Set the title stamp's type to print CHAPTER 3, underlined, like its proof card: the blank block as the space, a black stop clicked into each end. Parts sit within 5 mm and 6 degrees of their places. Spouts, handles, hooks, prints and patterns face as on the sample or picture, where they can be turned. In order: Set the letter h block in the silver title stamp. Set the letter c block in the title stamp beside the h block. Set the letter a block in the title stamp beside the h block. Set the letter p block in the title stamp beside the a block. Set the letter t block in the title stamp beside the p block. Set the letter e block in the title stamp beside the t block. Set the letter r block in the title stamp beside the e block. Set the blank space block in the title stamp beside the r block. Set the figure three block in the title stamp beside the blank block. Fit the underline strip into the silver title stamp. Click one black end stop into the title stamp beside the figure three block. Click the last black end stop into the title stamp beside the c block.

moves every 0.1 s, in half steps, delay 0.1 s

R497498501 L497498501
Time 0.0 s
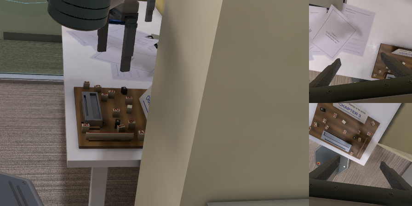C527 R489604513500600500552500415128e476542429 L503607638500600500552500415128e431540684

B500499496
B501498484
B502496468
B504495453
B504493441
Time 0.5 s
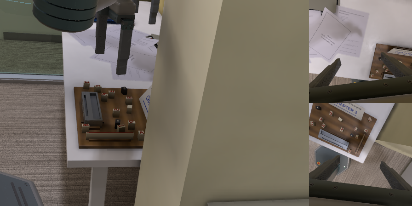C527 R487604503500600500545500411128e467543420 L510607627500600500545500411128e442540677

B505492432
R496498498 B505491427
B505491426
B505491429
B504492437
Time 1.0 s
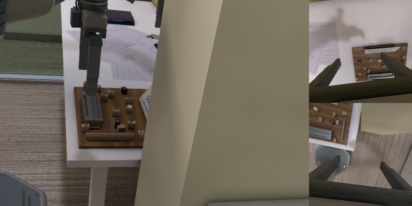C527 R474604471500600500521500402128e434542396 L528607584500600500521500402128e475540651

B503494448
B502496462
B502498478
hold
hold
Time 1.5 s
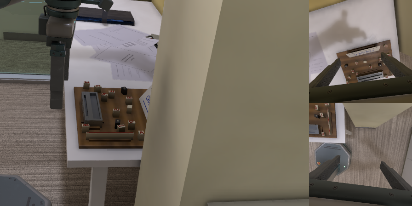C527 R465604457500600501509501400128e417542388 L532607564500600501509501400128e488540637

hold
hold
hold
hold
hold
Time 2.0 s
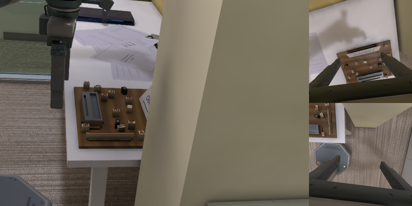C527 R465604458500600500510500400128e417542388 L532607564500600500510500400128e487540637

hold
L489504504500500500460
L478510505500502500460
L449526514500504500460
L422542521500508500460
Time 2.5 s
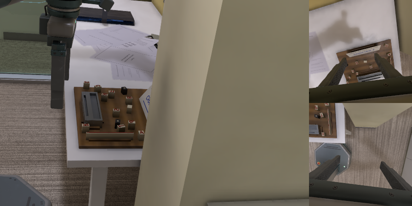C527 R465604458500600500510500400128e417542388 L529609565500600500509500400073e487542639

L393556530500510500460
L376562533498512499476
L369564536500512500500e464544567
L367564535499514502500
L377562531499512502500
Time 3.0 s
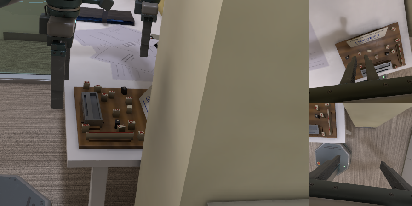C527 R465604458500600500510500400128e417542388 L505622572501600500500500400024e480551653

L390558528499512502500
L419544522
L448528513
L475514506
hold
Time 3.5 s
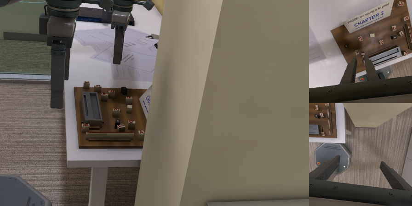C527 R465604458500600500510500400128e417542388 L489631575500600500495500400024e474558659

hold
hold
L496498503500502500500
hold
L497502501
L496510500
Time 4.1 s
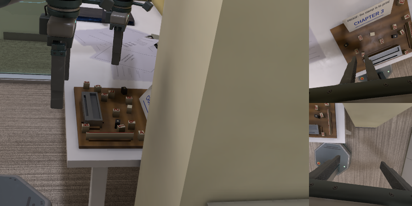C527 R465604458500600500510500400128e417542388 L488631576500600500494500400024e474558659

L487532499
L476560495
L466584493
L462594491e483556485
L467584491
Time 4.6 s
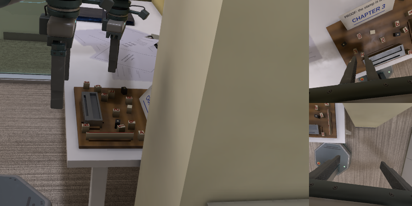C527 R465604458500600500510500400128e417542388 L485642575500600500494500400024e472567658

L477560493
L486534498
L493514501
hold
hold
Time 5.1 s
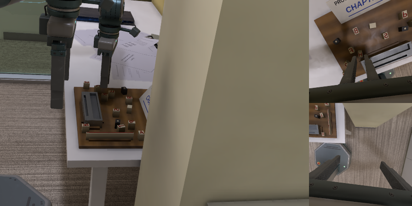C527 R465604458500600500510500400128e417542388 L481652573500600500494500400024e470571657

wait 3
L496498503
hold
hold
L497502501
L497510501
L497524501
L497536501
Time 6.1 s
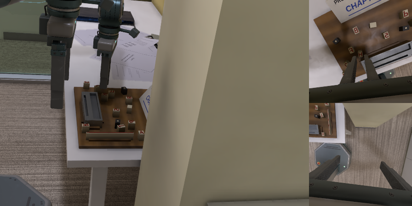C527 R465604458500600500510500400128e417542388 L481654573500600500494500400024e469572657

L497542501
L500540500
L499532502
L499522502
hold
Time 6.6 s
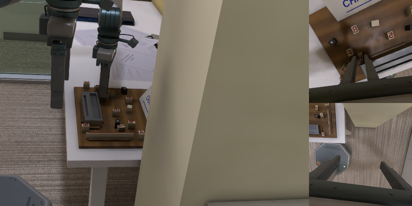C527 R465604458500600500510500400128e417542388 L481662573500600500494500400024e468577656

L497504501500500500486
hold
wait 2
L497496501
L497486501
L497474501
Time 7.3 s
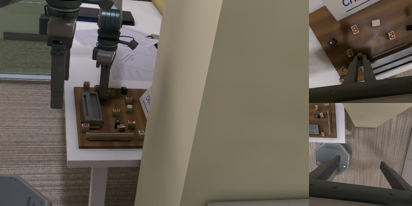C527 R465604458500600500510500400128e417542388 L481662573500600500494500400014e467577655

L499456497500506500500e514472502
L498446495500518500500e521464499
L499454484500540500500e528460487
L496474476500562500500e531468477
L497490468500580500500e532472464
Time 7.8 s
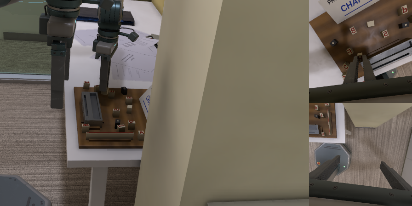C527 R465604458500600500510500400128e417542388 L481654572500600500480500402014e472570654

L497496463500590500500e534470461
L497498463500594500500e534468456
L498498462500596500500
L495498463500596500500
L497498463498596499500
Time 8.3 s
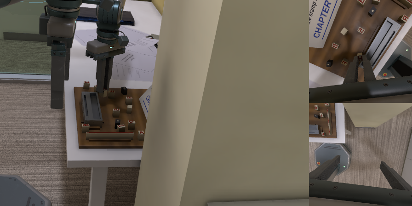C527 R465604458500600500510500400128e417542388 L480654564500600500424500435014e479564645

L495498463498596499500
L498498462498596499500
L496498461500596500500e527466446
L498498462500596500500e526464444
L495498463500598500500e524464445
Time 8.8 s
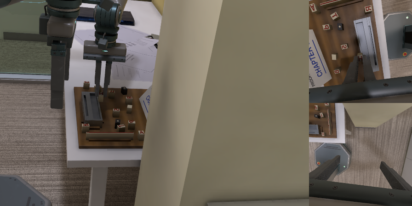C527 R465604458500600500510500400128e417543388 L480654555500600500400500501014e484558634

L497498463500598500500
L496498461498598499500
L498498462498596499500
L498498462498596499500
L497498463500594500500
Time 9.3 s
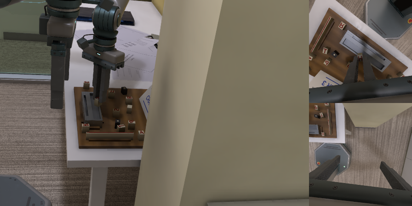C527 R465604458500600500510500400128e417542388 L480654547500600500426500567014e488552624

L496498465501590498500e512472446
L497500470501580498500e509476451
L497500479498558499500e506482463
L498502486498536499500e502494477
L498500495498518499500e501498489
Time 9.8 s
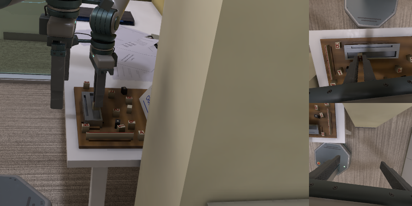C527 R465604458500600500510500400128e417543388 L479654540500600500475500597014e489547615

hold
L497498501500502500500
hold
hold
L499500502
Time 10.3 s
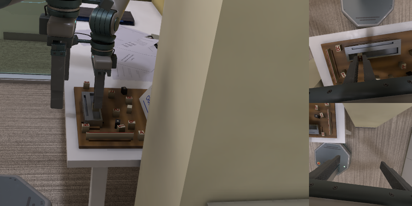C527 R465604458500600500510500400128e417543388 L479654539500600500480500598014e489547614

L499502502
L499508502
L499512502
L497516501
L497516501
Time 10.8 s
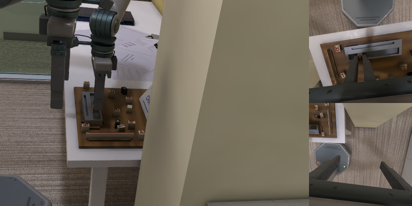C527 R465604458500600500510500400128e417543388 L480656539500600500480500598014e489548614

L497512501
L497508501
hold
hold
hold
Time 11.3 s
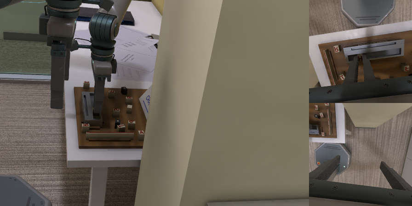C527 R465604458500600500510500400128e417543388 L480658539500600500480500598014e489550614

L497500501500500500510
hold
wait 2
L499496502
L499486502
L497470505500502500500
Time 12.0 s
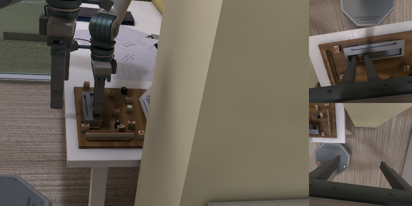C527 R465604458500600500510500400128e417543388 L480658539500600500480500598024e489550613

L496448518500512500500
L493436539500526500500
L488444572500550500500
L485464603500570500506
L483484627500588500500
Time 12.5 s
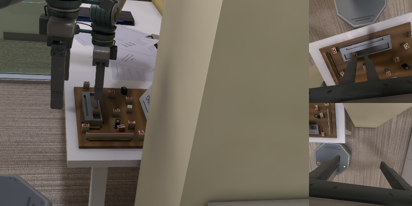C527 R465604458500600500510500400128e417543388 L478648549501600500504500600031e490539623

L482496637500594500500
L480500641502598501500e477464615
L479506638502596501500e464494624
L481520630502592501500e454520626
L482536615502582501500e449542619
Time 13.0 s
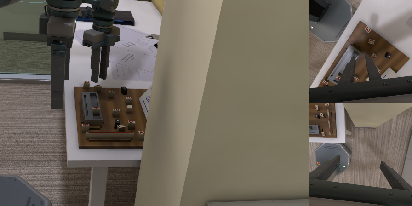C527 R465604458500600500510500400128e417542388 L475648578500600500568500574030e484534649

L486538586500560500500e458536586
L491532553500538500500e474526547
L497518525
hold
hold
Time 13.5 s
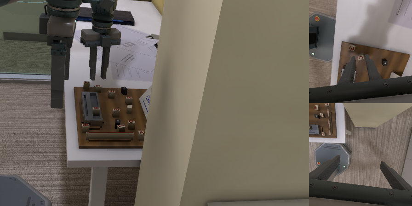C527 R465604458500600500510500400128e417542388 L474654590500600500586500551030e479540660

hold
L497498501500500500500
hold
L497502501
L497508501
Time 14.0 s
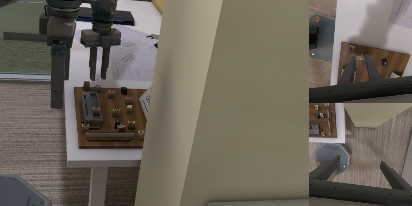C527 R465604458500600500510500400128e417542388 L474654590500600500586500551030e479540660

L497520501
L497530501
L499534502
L499534502
L497526501
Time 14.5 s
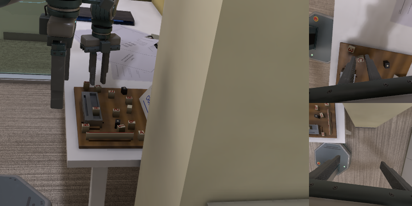C527 R465604458500600500510500400128e417542388 L474660590500600500586500551030e478544659

L497518501
hold
L496504503500500500485
hold
hold
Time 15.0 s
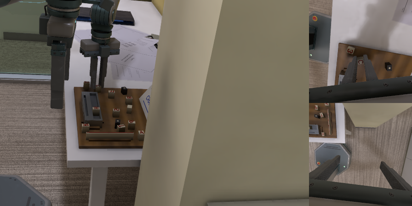C527 R465604458500600500510500400128e417542388 L473663590500600500586500551020e478546659

hold
L499498502
L499488502
L499472502
L497442501
L498416499500498500500
L500404491500486500500
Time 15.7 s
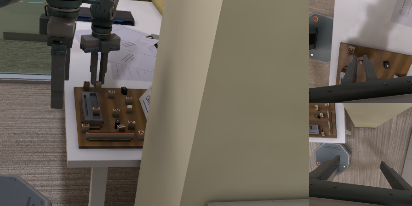C527 R465604458500600500510500400128e417542388 L474655590500600500586500551020e479540660

L500412482500472500500
L501442465500450500500
L504470453500432500500
L505490443500418500500
L506496439500412500500
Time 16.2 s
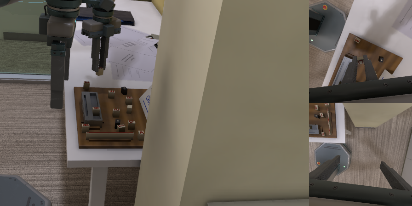C527 R465604458500600500510500400128e417542388 L474643582500600500561500579020e481537657

L505498436500410500500
L505500438498410499500
L505500438498408499500
L505500438498408499500
L505498436500408500500
